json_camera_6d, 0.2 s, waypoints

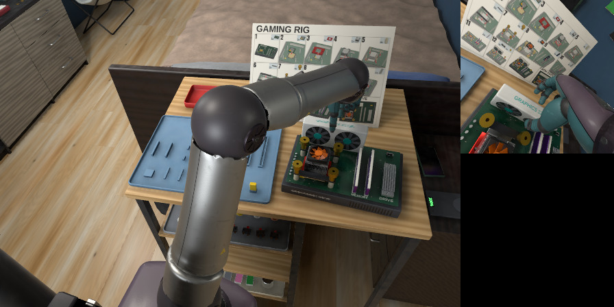R 279 -94 902, 8 68 73, 35 -70 62, 47, tips 15 11 126, 22 84 127, 5 63 118, -10 40 66, -21 39 59. Base. Camera 774, -8 -68 -73
{"arm": {"position": [0.279, -0.094, 0.902], "rotation": [-0.935, -0.202, 0.293, 0.347, -0.703, 0.621], "gripper": 0.047, "thumb": [0.015, 0.011, 0.126], "index": [0.022, 0.084, 0.127], "middle": [0.005, 0.063, 0.118], "ring": [-0.010, 0.040, 0.066], "little": [-0.021, 0.039, 0.059]}, "base": [0.000, 0.000, 0.000]}

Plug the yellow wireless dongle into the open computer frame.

{"arm": {"position": [0.279, -0.094, 0.902], "rotation": [-0.935, -0.202, 0.293, 0.347, -0.703, 0.621], "gripper": 0.069, "thumb": [0.016, -0.013, 0.123], "index": [0.016, 0.105, 0.123], "middle": [0.006, 0.044, 0.075], "ring": [-0.010, 0.040, 0.065], "little": [-0.021, 0.039, 0.059]}, "base": [0.000, 0.000, 0.000]}
